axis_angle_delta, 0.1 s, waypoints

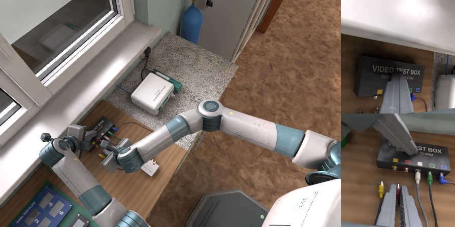R 764 125 18, 62 0 -79, 1 -100 0, 9. L 857 114 45, 23 -54 -81, 30 -75 59, 0. Base. Camera 414 220 936, 24 -39 -89, -80 -60 5

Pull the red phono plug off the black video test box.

right position: 0.1 0.0 -0.2; rotation: -0.38 -0.01 0.93 0.5; gripper: 0.0
left position: 0.0 0.0 -2.0; rotation: 0.85 0.51 0.11 1.2; gripper: 0.0
base: 0.0 0.0 0.0
